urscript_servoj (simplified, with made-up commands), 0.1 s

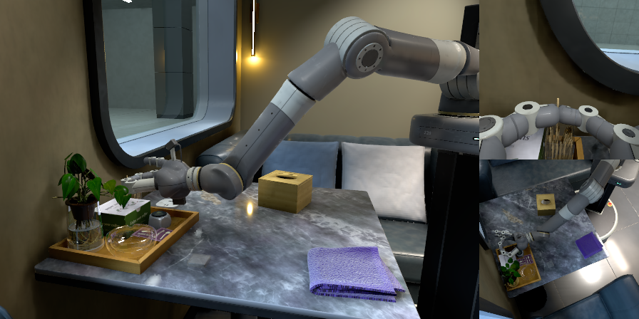R joints 5 78 -27 76 54 -55 109, 820 -432 103, 69 -71 -10, -72 -70 0, 0, tips 0 -11 157, 30 110 168, 0 6 159, -30 111 168. Torso joints 747. Camera 1035 456 354, -52 -83 -21, -85 53 1
servoj([0.0811, 1.3632, -0.4747, 1.3265, 0.9438, -0.9554, 1.9087])
rq_move(255)
set_thumb([0.000, -0.011, 0.157])
set_index([0.030, 0.110, 0.168])
set_middle([0.000, 0.006, 0.159])
set_ring([-0.030, 0.111, 0.168])
set_torso([0.747])

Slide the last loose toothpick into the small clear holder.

servoj([0.0810, 1.3752, -0.4743, 1.3193, 0.9502, -0.9599, 1.9112])
set_thumb([0.000, -0.010, 0.157])
set_middle([0.000, 0.005, 0.159])
